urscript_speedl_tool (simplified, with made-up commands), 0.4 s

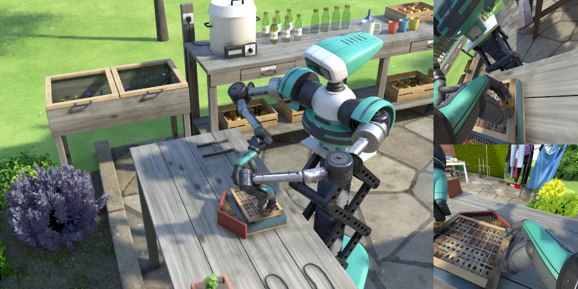R 84 1166 1604, 9 86 -50, -95 -8 -30, 52, tips 15 13 124, 24 80 125, 6 80 125, -10 40 66, -21 39 60. L 147 1163 1412, -1 100 0, -70 -1 -72, 20, tips 14 -28 124, 24 -62 125, 6 -64 125, -10 -43 56, -22 -42 51. Base. Camera 1263, -2 52 86, 100 4 0

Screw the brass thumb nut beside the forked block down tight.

right: speedl(in_tool([0.000, 0.000, 0.000, 0.00, 0.00, 0.00]), a=5)
right: rq_move(114)
right: set_thumb([0.000, 0.000, 0.000])
right: set_index([0.000, 0.000, 0.000])
right: set_middle([0.000, 0.000, 0.000])
right: set_ring([0.000, 0.000, 0.000])
right: set_little([0.000, 0.000, 0.000])
left: speedl(in_tool([-0.001, 0.002, -0.004, 0.01, 0.01, -0.84]), a=5)
left: rq_move(187)
left: set_thumb([0.000, 0.024, 0.004])
left: set_index([0.003, -0.015, 0.003])
left: set_middle([0.000, -0.014, 0.003])
left: set_ring([0.000, 0.000, 0.000])
left: set_little([0.000, 0.000, 0.000])
set_base([0.000, 0.000, 0.000])
